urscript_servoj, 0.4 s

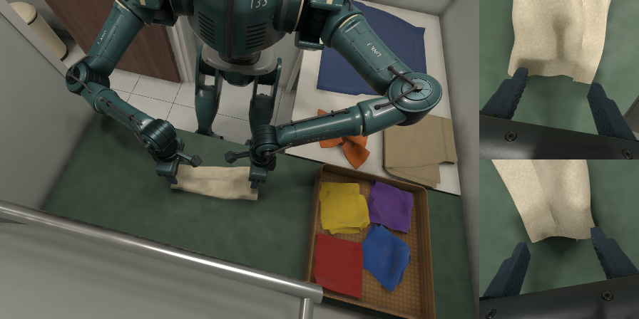R joints 59 32 -68 104 61 -98 -27, 449 -115 851, 9 0 -100, 100 2 9, 69. L joints 97 36 -115 113 81 -68 -11, 420 135 854, 10 1 -99, -99 -2 -10, 68. Torso joints 371. Base. Camera 638 89 1530, -36 -2 -93, -17 99 5
servoj([1.0350, 0.5568, -1.1833, 1.8165, 1.0706, -1.7089, -0.4662]) # right
rq_move(95) # right
servoj([1.6984, 0.6359, -2.0067, 1.9662, 1.4173, -1.1813, -0.1906]) # left
rq_move(97) # left
set_torso([0.371])
set_base([0.000, 0.000, 0.0000])

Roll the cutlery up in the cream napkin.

servoj([1.0676, 0.5095, -1.1733, 1.6699, 1.1206, -1.7156, -0.5590]) # right
rq_move(65) # right
servoj([1.6712, 0.5826, -1.9682, 1.7707, 1.5574, -1.2203, -0.3645]) # left
rq_move(67) # left
set_base([0.000, 0.000, 0.0001])
